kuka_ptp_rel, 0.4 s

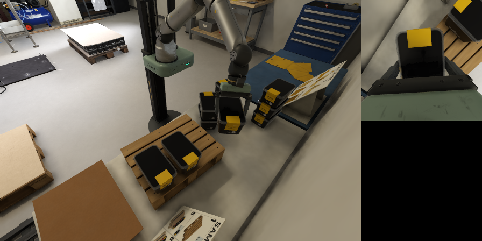R joints -4 46 -26 77 10 44 29, 698 -182 1009, 23 -26 -94, -74 -67 0, 109. Torso joints 569. Base. Camera 921 -681 1484, -50 47 -73, 68 73 0

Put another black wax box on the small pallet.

PTP_REL {A1 11.87, A2 -2.38, A3 10.05, A4 3.42, A5 0.65, A6 -5.81, A7 -23.73}
GRIP(90.0)
